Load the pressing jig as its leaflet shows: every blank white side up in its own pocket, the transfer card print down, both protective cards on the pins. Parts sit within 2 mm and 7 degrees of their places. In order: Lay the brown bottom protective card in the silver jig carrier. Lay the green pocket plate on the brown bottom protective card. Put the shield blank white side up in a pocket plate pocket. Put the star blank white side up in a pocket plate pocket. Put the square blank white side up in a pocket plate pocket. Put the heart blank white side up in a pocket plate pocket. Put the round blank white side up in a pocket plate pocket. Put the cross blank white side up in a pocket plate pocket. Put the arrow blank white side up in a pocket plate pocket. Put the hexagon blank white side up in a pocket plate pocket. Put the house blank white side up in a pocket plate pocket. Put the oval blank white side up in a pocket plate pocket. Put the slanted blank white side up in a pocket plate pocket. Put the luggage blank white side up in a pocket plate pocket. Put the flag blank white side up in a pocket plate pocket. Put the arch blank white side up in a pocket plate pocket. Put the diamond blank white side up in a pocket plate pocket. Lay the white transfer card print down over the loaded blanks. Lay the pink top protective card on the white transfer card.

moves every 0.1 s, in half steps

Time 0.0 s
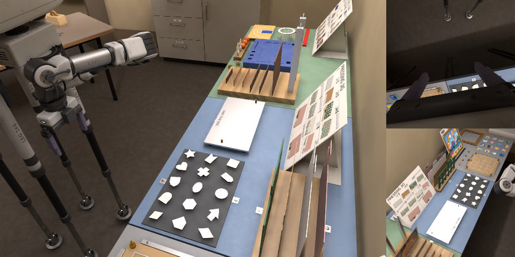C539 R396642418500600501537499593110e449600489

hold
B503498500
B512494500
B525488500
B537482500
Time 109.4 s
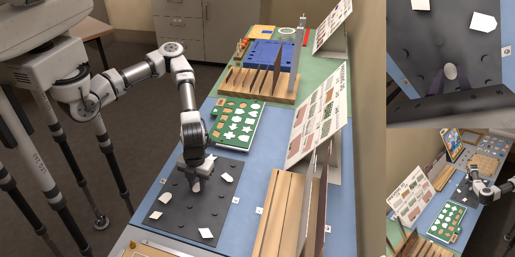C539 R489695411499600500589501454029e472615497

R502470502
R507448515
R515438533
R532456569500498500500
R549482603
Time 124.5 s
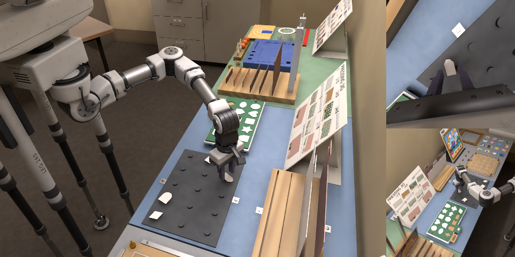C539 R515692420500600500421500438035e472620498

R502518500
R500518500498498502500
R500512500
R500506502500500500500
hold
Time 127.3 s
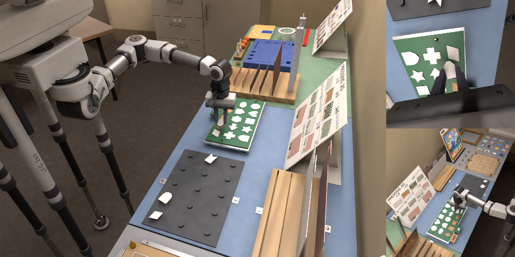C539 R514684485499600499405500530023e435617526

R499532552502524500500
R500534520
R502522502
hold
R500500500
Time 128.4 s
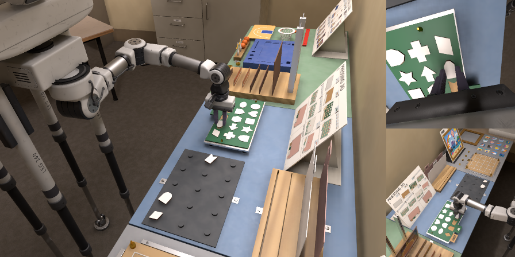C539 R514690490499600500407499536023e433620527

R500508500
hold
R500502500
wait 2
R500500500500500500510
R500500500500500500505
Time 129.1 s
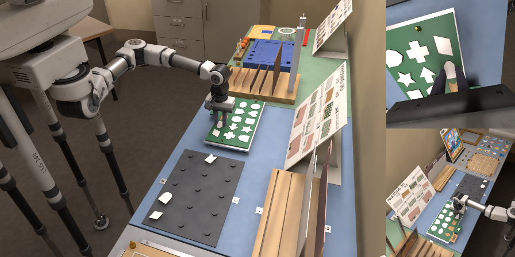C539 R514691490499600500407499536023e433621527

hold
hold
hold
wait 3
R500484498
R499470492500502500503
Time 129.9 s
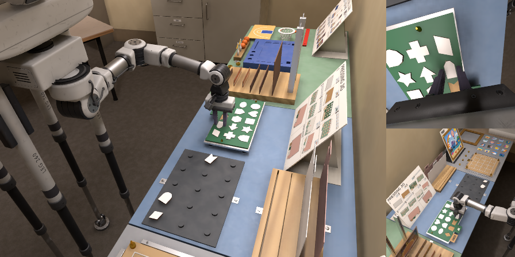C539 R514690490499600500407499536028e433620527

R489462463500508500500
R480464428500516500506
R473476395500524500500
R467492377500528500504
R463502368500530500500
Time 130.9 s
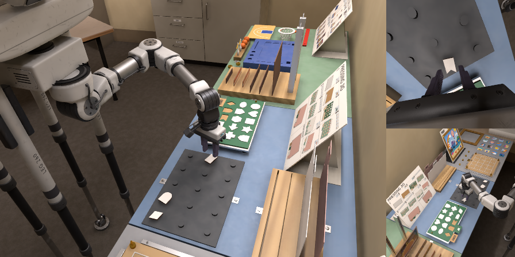C539 R501689444500600500425499567038e451619517

R500522498500500500500
R500508500500500500500
hold
hold
hold
hold
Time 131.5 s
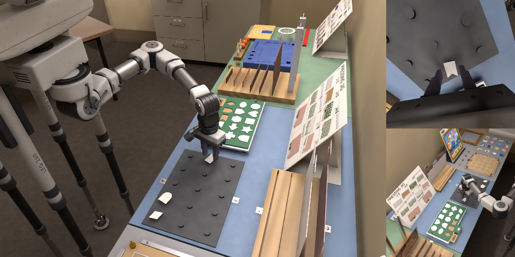C539 R501692443500600500426500567041e451620517

R500510502
R500518502
R500518500
R500512500
R500506500
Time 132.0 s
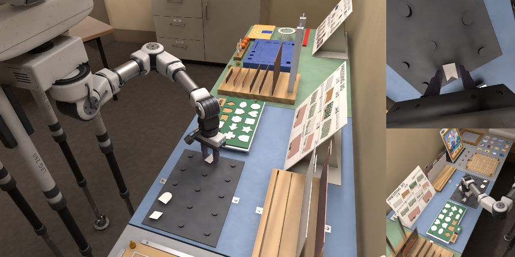C539 R501695444500600500426500567041e451622517

hold
hold
R500500500500500500460
hold
hold
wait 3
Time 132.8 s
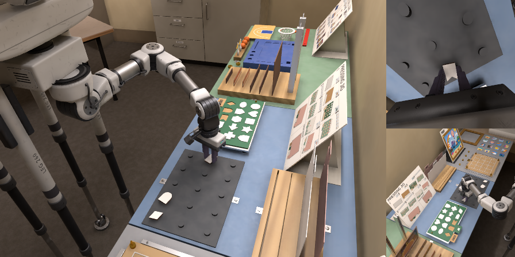C539 R501695444500600500426500567027e451622517

hold
hold
R500484500
R500466502500498500500
R503446512500482500500
R506438525500460500500
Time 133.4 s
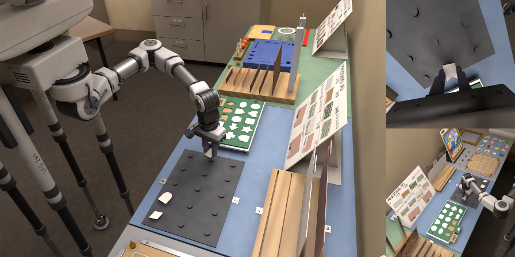C539 R502687445500600500420500560027e450619518

R513456539500436500500
R516484548500418500500
R517498554500408500500
R517500556500408500500e473502516
R515500556500408500500e475504514
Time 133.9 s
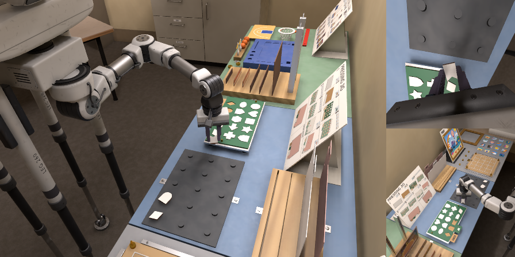C539 R506683458500600500401500488027e444615522

R515500554500408500500
R515498554500408500500
R515498554500408500500
R517498554500408500500
R517500554500408500500
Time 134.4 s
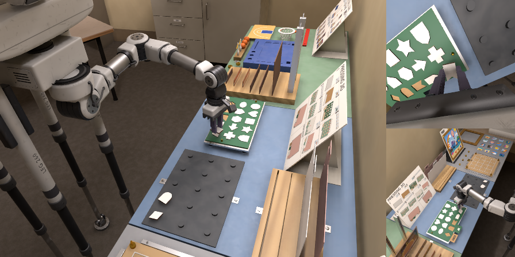C539 R510683472499600500443499418027e438614524

R515500554500408500500
R515498554502408500500
R517498554502406500500e485500507
R517498554500408500500
R517500554500408500500
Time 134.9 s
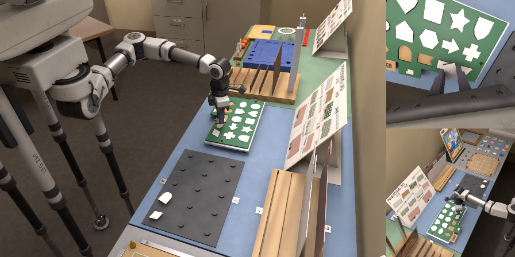C539 R514683487499600500524500403027e434614526

R517498554500408500500
R517498554502408498500
R517500554502408498500
R516512550500414500500
R512524543500426500500
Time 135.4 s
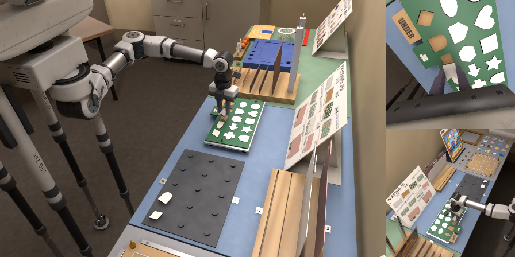C539 R519684500499600500587500451027e433613526

R508534527500454500500
R503534510
R500524500
R500508498500500500500
hold
hold
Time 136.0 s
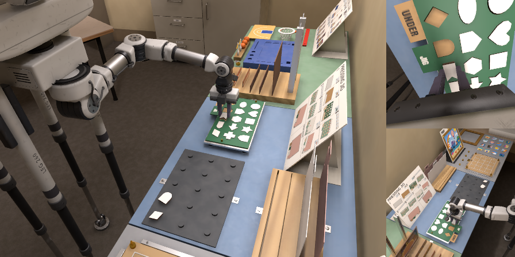C539 R519690502500600500593500463027e434616526

R500504502500498500500
R498506502
R498508500
R500508500
hold
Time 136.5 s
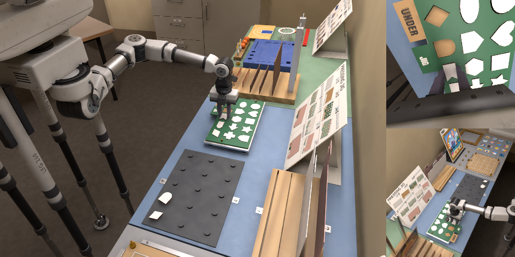C539 R519691503500600500593500464027e434616526

hold
hold
R500500500500500500510
R500500500500500500505
hold
hold
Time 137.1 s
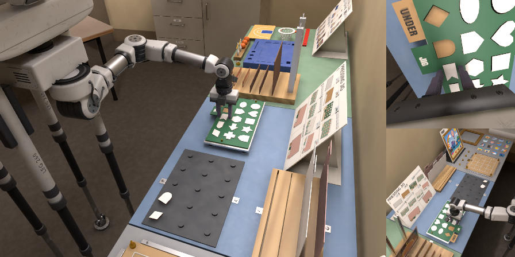C539 R519691503499600500593500464037e434617526

hold
hold
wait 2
R500486498
R497472494
R483462468500502500500
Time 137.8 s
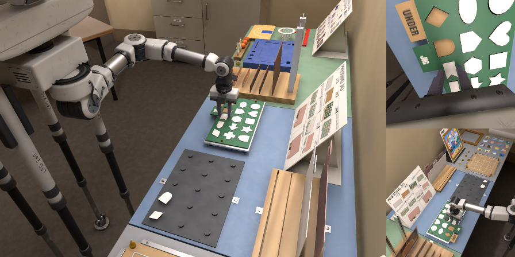C539 R519688502500600500593500464032e434615526

R465462437500506500503
R450474409500508500500e484484505
R439492392500508500505
R434500384500510500500
R434500382500510502504
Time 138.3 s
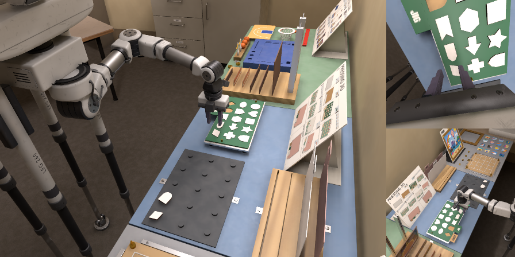C539 R506683479500600501591500458037e431610527

R434500382498510502500
R434502382498510502500
R432502382500510500500e544498480
R432502382500510500504e554502475
R434500380498510502500e567504466
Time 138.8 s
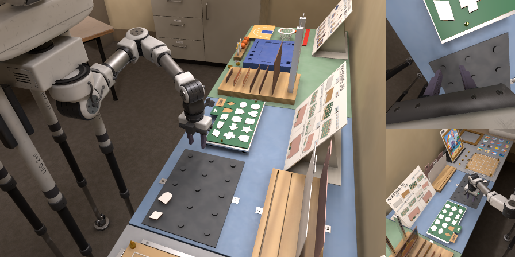C539 R488683448500600501587500450042e440609522

R434500380498510502500e578502455
R434502382498510500500
R432502382500510500503
R432500382500510502500
R434502386500508502500
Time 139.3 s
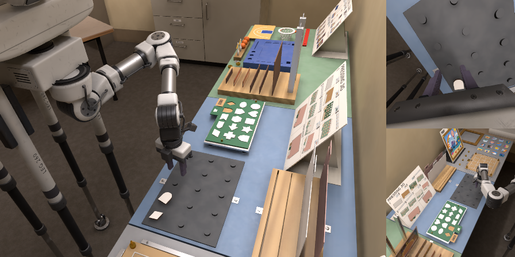C539 R471683417500600501582501442045e464608505

R444518403498508500500
R456534424498506500500e563528417
R476538456
R491534483
R500520498
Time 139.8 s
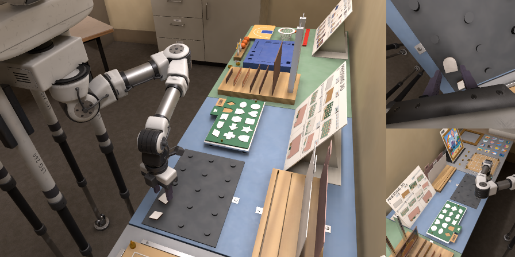C539 R461691400500600501579500439045e479613487

R500508502
R500500500500502500500
R500500500
hold
hold
hold
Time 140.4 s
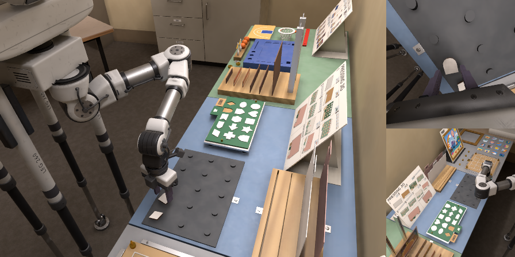C539 R461692401500600500579500439045e479614487

R500510500500498500500
R500518500
R502518500
R502512500
R500506500
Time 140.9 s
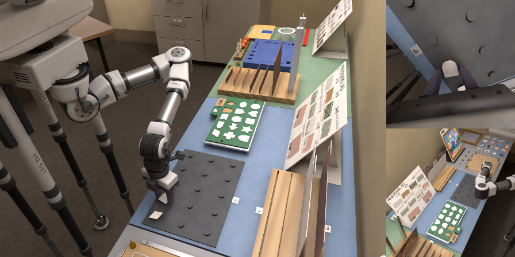C539 R462695401500600500579500439045e479616487

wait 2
R500500500500500500460
R500500500500500500460
R500500500500500500460
hold
R500500500500500500490
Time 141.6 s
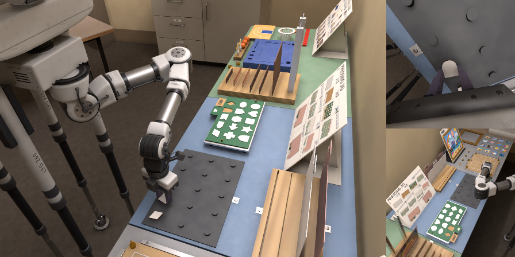C539 R462695401500600500579500439033e479616486

R500500500500500500490
R500500500500500500490
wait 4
R500484500
R502468504
R508448519500506500500
R521438540500514500500
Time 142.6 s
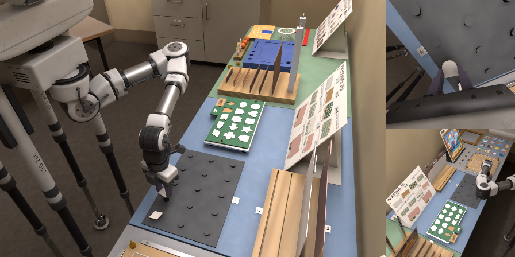C539 R463687403500600500578500437033e477612489

R540456574500524500500
R557482605500532500500
R566498620500538500500e396504607
R566500622502540500500e397508593
R566498622502540500500
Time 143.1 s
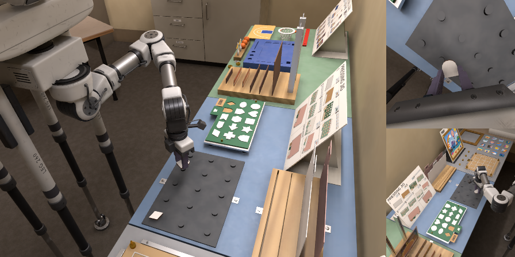C539 R478683431499600500555500416033e454609514

R566498622500538500500
R564498622500538498500
R564500622502540498500
R566500622502540498500
R566498620502540500500
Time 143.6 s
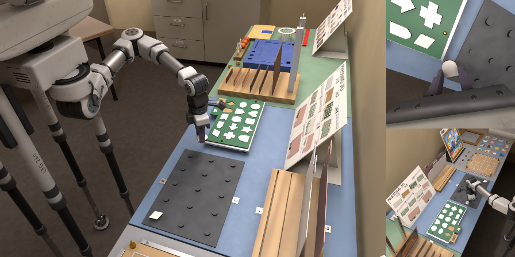C539 R495683463500600500523500403033e433610526

R564498620500540500500
R564498620500540500500
R564498622502540498500e490516505
R564498622502540498500
R564500620500540498500
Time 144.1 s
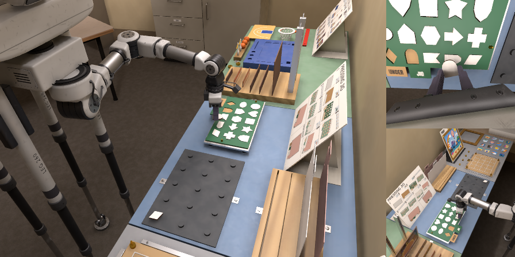C539 R511682495499600499487499401033e428613528

R564502616500538500500
R555512601502534500500
R545524580502528498500
R526534546502516498500
R513534517
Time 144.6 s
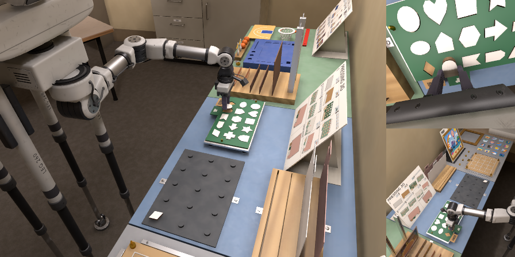C539 R522688516499600500465499407033e433617527

R504522500
hold
R500502498
hold
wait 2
R498502500500502500500
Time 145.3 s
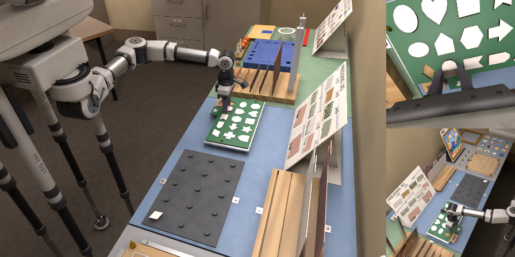C539 R523690516500600500464500407033e434619526

R498506500
R500508500500502500500
R500508500
hold
R500502500
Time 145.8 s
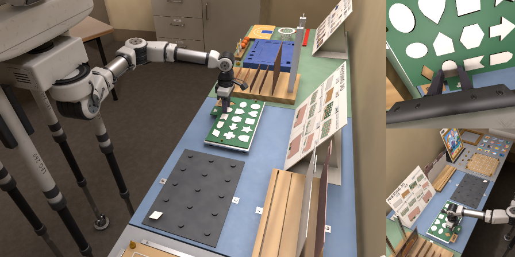C539 R522691516500600500463500407033e434620526

hold
hold
R500500500500500500510
R500500500500500500505
hold
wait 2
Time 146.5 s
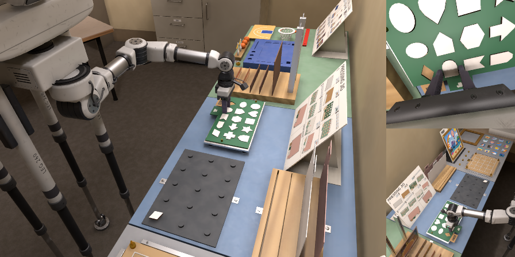C539 R522691516500600500463500407038e434620526

hold
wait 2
R500486498
R497470494
R483460468
R467462437
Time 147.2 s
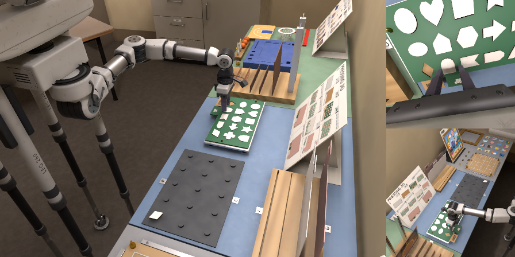C539 R521686513500600500463500407038e433617527

R454476406500498500500
R443492389e479488506
R438500380e486496505
R438500378500498502500
R438500378500496502500
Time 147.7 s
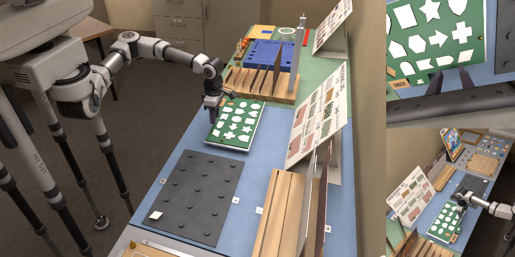C539 R507683485500600501464501407038e429613528

R438502378
R438502378498498500500
R438500378498498500500
R438500378e550502480
R438500378498498502500
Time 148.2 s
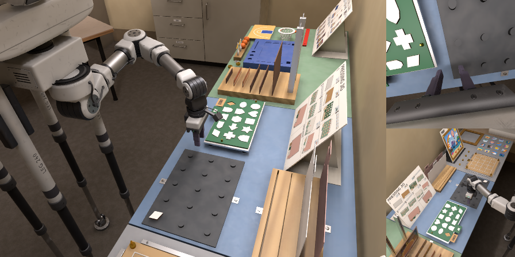C539 R490683453500600501466501406038e437611524

R440502378
R440502378500498500500
R438502378500498500500
R436500378
R436500378498498502500e601512402
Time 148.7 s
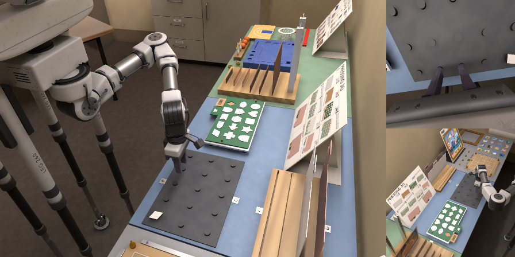C539 R474683421500600501468501405038e461610509

R438500378498496500500
R438500378
R440502382
R447518399500498502500
R459534422
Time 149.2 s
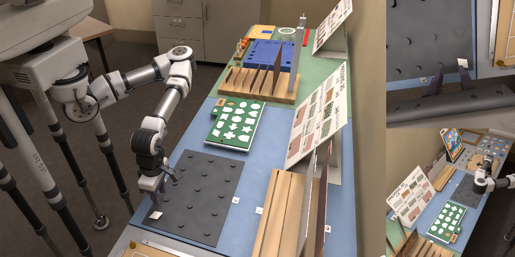C539 R459685391500600501470501405038e484612476

R478540456
R491534483
R500520498
hold
hold
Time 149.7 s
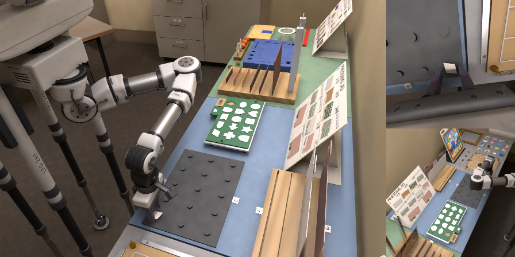C539 R456692385500600501470501404038e487616468

hold
R500510500
R500518500
R500518500
R500512500
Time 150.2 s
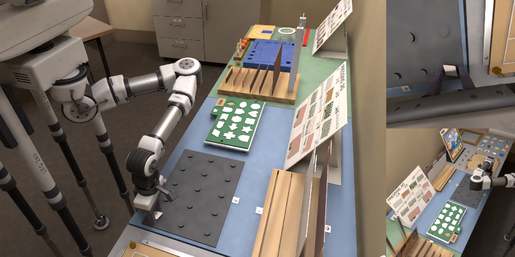C539 R456695385500600501470500404038e487618468

R500506500
hold
hold
R500500500498500500462
hold
hold
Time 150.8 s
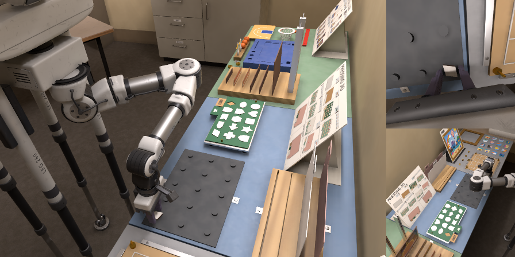C539 R456695385500600500470500404037e487618468

hold
hold
hold
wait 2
R500484500
R500468504
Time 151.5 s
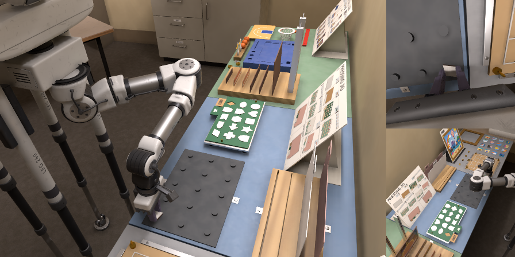C539 R456694385500600500470500404025e487618468

R508448519500502500500
R521440540500506500500e477470560
R540456576500510500500e455478600
R555482607500514500500e430488632
R564498622500516500500e414498639
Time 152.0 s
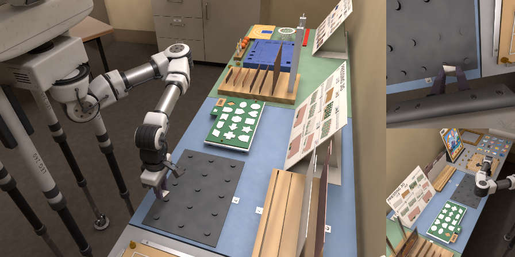C539 R464683400500600499464499407025e477612489

R563500626502518500500e402496630
R565498624502518500500e398494612
R563500624502516500500e397498593
R563498624502516500500
R563500624502518498500
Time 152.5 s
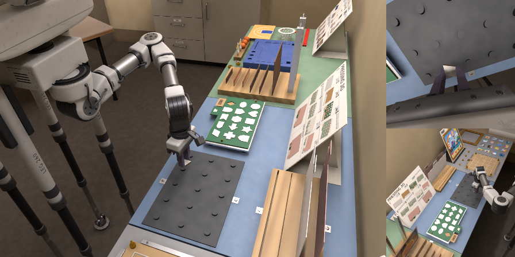C539 R480683432499600499450499413025e451611517

R563498624500518498500
R563498624500518500500
R563498624502516500500
R563500624502516500500
R564498622502518498500e467510513
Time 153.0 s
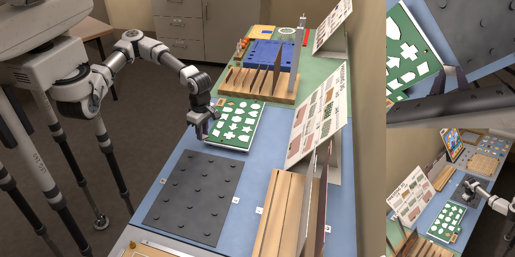C539 R497683465499600499438499422025e432611526

R564498622500518498500
R564498622500518500500
R563498624502518500500
R564498622502518498500
R564498622502516498500
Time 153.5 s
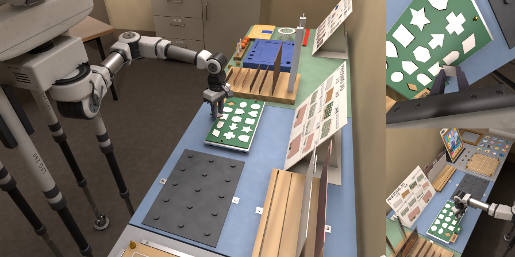C539 R513682497499600499426499433025e429614528

R564500622502516500500
R564502618502516500500
R555512603500516498500
R545524580500512498500
R528534547502508498500
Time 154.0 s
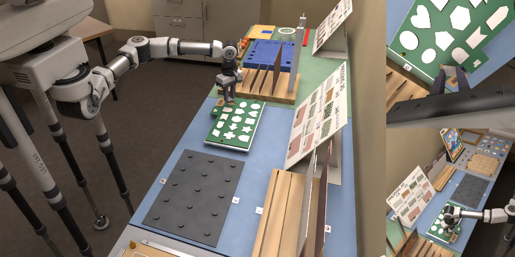C539 R527684526499600499418498443025e438618525

R513536515
R504522500
hold
hold
hold
hold
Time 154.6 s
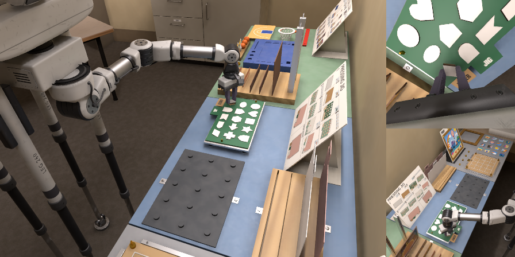C539 R529689528499600500417499445025e440620524

R500504500
R500508500500500502500
R500510500
R500510498
hold
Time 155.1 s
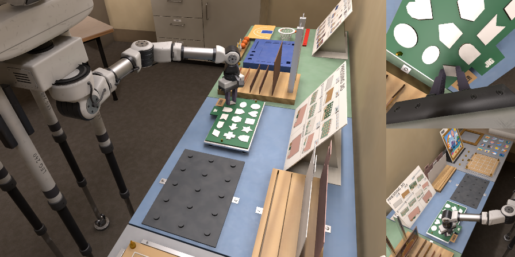C539 R529691528498600500417499445025e440621524

R500502500
hold
hold
R500500500500500500510
R500500500500500500505
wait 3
